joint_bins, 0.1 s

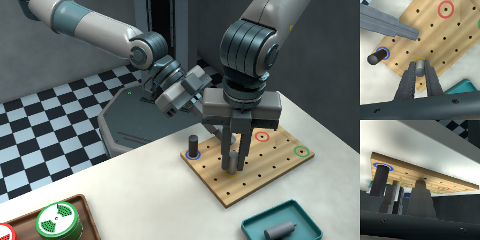R joints 77 -16 -95 65 -114 28 -165, 596 447 29, 21 80 -56, -97 26 0, 0. L joints -63 133 38 79 116 -65 33, 664 474 38, 0 0 -100, -26 97 0, 19. Torso joints 580. Camera 1134 547 574, -69 -27 -67, -36 93 -1

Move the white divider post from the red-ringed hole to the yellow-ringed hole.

128 128 128 128 128 128 128 0 128 128 128 128 128 128 127 87 128
